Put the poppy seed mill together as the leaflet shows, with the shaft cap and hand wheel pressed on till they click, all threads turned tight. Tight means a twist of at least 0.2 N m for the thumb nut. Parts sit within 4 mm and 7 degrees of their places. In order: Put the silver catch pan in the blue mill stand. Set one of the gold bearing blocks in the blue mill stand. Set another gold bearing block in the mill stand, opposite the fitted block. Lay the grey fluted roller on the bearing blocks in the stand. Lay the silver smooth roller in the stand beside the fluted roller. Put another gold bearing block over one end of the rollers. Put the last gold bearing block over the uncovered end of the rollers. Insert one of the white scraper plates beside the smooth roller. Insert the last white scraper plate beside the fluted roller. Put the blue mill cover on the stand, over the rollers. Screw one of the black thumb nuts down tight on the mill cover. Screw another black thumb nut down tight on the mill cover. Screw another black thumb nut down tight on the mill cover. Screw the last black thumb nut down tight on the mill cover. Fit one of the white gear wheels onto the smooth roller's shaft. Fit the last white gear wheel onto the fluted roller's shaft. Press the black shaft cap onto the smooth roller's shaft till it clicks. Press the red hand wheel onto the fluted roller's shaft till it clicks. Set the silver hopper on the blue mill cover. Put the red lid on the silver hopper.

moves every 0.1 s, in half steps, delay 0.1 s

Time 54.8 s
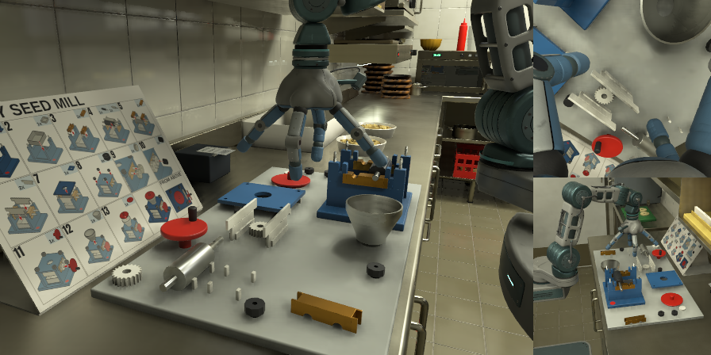C516 R514545427501600500461500408098t500441657i624500638m500558658r376500638e586463432

R418522432
R417522434
R417522434
R418524432e419542459
R418524432
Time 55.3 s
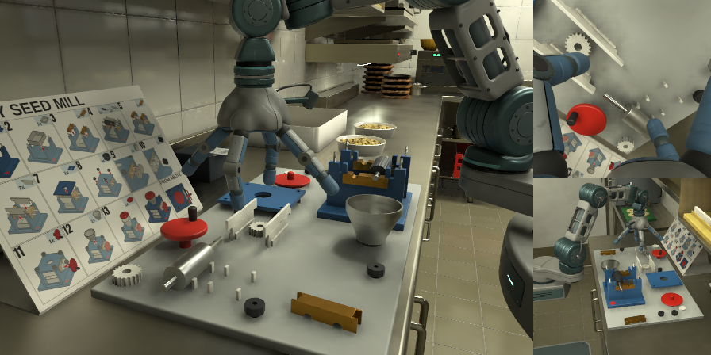C516 R489552407501600500461501408098t500441657i624500638m500558658r376500638e558473421

R418522435
R424520441
R437516450
R458510465
R474506481
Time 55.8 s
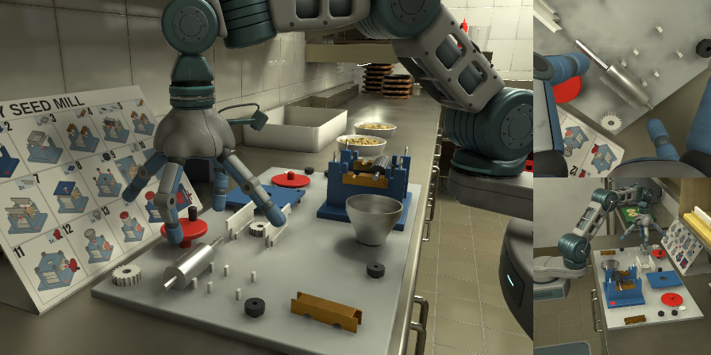C516 R471556393501600500461500408098t500441657i624500638m500558658r376500638e541483410

R488504492
R497500498
hold
hold
R500506500
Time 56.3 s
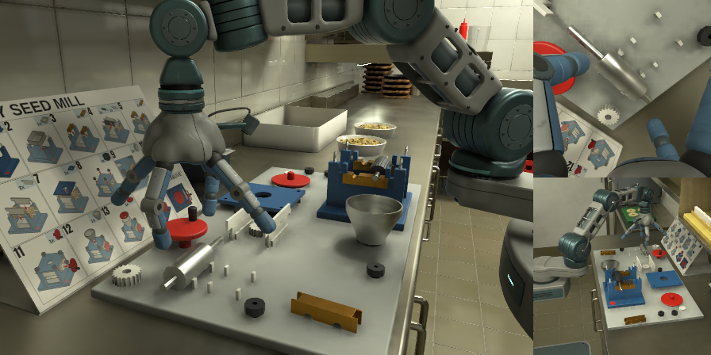C516 R470557392500600500461500408098t500441657i624500638m500558658r376500638e540484409

R499516502
R500532500
R500542500
R500544500
R499540502
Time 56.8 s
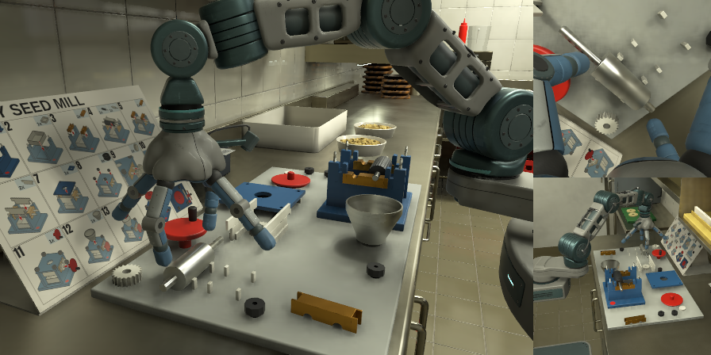C516 R470565392500600500461500408098t500441657i624500638m500558658r376500638e538486408

R500528500
R500514500
hold
R500502500
hold
hold
